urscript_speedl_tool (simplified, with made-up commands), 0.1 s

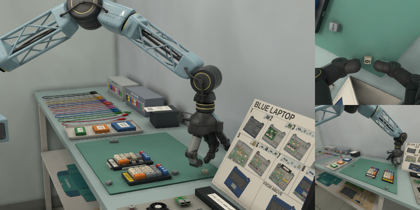R 144 523 1347, -2 100 0, 64 1 77, 22, tips 0 -24 158, 30 122 159, 0 21 161, -30 125 157. Camera 561, 0 24 97, 100 1 0

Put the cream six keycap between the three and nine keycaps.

speedl(in_tool([-0.019, 0.004, 0.020, 0.00, 0.00, 0.00]), a=5)
rq_move(219)
set_thumb([0.000, 0.000, 0.000])
set_index([0.000, 0.000, 0.000])
set_middle([0.000, 0.000, 0.000])
set_ring([0.000, 0.000, 0.000])
